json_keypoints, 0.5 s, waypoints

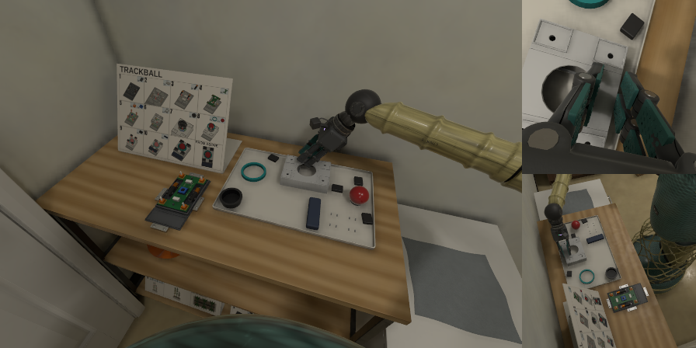R 749 52 856, -1 52 -86, 100 3 1, 25. Base. Camera 128 23 1369, 68 20 -70, 29 -96 0
{"arm": {"points": [750.0, -10.4, 958.8, 726.8, 51.1, 855.9, 771.4, 52.2, 856.2]}, "base": [0.0, 0.0, 0.000]}

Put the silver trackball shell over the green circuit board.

{"arm": {"points": [738.9, 6.8, 1000.0, 718.6, 68.1, 897.3, 755.1, 69.8, 897.6]}, "base": [0.2, 0.0, 0.000]}
